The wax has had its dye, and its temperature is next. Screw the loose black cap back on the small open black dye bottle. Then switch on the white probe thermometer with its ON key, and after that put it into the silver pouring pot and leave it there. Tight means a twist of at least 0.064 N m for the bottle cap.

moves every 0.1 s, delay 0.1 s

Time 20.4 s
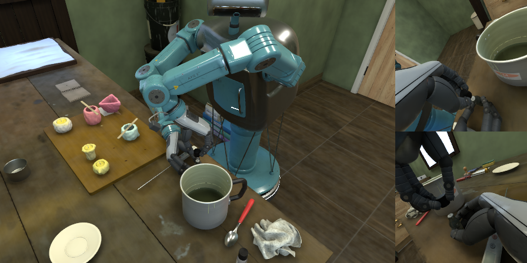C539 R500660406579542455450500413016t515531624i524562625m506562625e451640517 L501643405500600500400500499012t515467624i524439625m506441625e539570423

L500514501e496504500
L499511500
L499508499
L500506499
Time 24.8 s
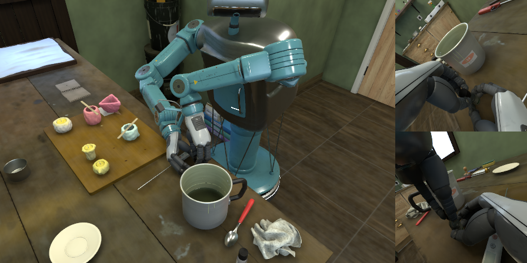C539 R501659406579542455450500413016t515531624i523562625m506562625e451641517 L502649406500600500457500590012t515467624i524439625m506442624e556573412

L501504500500534500500e529513484
L501503499500535500500e532515484
L500500499500535501500t500490497m500504499
L500500500500536501500e537516488
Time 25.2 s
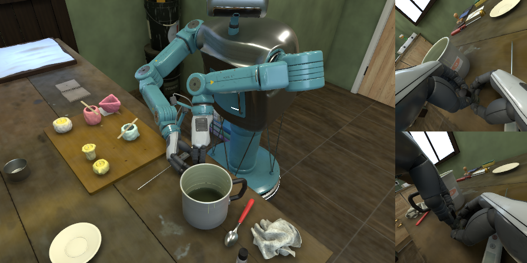C539 R500659406579542455450500413016t515531624i523562625m506562625e451640517 L502650406500600500506500600012t516467624i524438625m506441625e569578406

L501500500500535500500t500493498i499505498m500502499
L501500499500532500500
L500500499500521500500
Lm500503499
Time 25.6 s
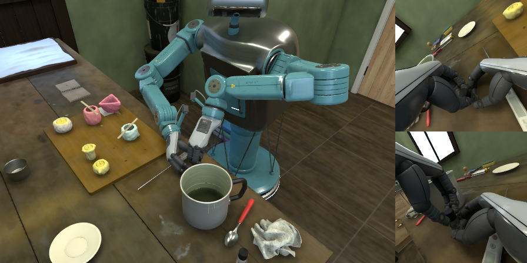C539 R501659406579542455450500413016t515531624i523562625m506562625e451641517 L502650405500600500548500588012t515467624i524438625m506441625e582584403

hold
hold
L500500500500522500500
L500501500500544500500
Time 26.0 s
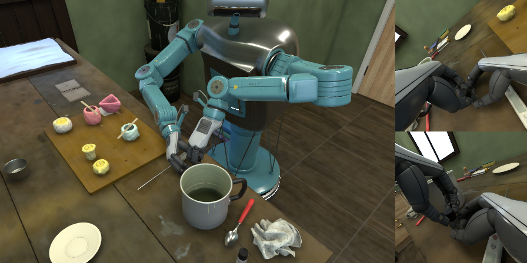C539 R500659406579542455450500413016t515531624i523562625m506562625e451641517 L502650405500600500560500580012t515467624i524438625m506441626e586586402

L502501499500549501500
L500501499500545501500t501492498i499507499m500504499
L500500499500543500500t501490497i499507498m500504498e515509502
L500500499500542500500m500505498
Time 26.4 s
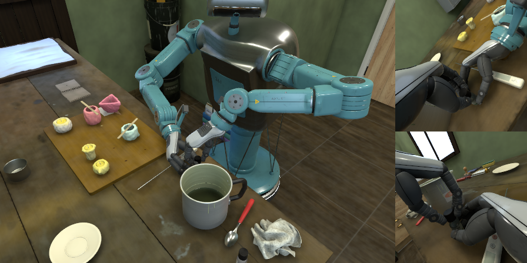C539 R501659406579542455450500413016t514531624i523562625m506562625e451641517 L502650405500600501595500532012t515467624i524438625m506441626e597593402

Re500499500 L499501499500541501500i498507498e499515497
L499500499500542501500e491523494
L500500499499544500500e481524492
L499501500499547500500
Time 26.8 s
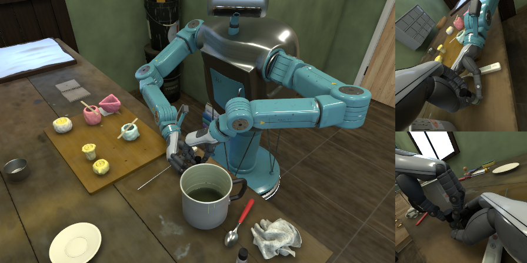C539 R501659406579542455450500413016t514531624i523562625m506562625e451641517 L502650404500600500593500464012t516467624i524438625m507441625e594601400

L499501500500551500500
L499500500500553500500
L499500501500554501500
L498500501499554501500e448500503
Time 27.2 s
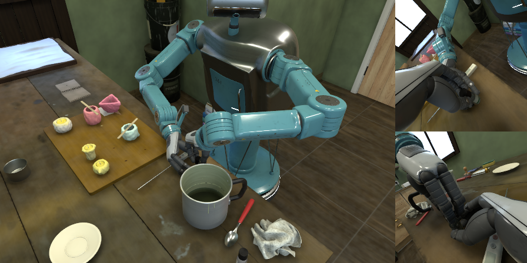C539 R501659406579542455450500413016t514531624i523562625m506562625e451641517 L502650405500600501541501409012t516467624i524438625m507442626e576605398

L499501501499554500500e446495507
L499501501499554500500
L499501500499555500500e454494513
L500500500498555500500e460486514
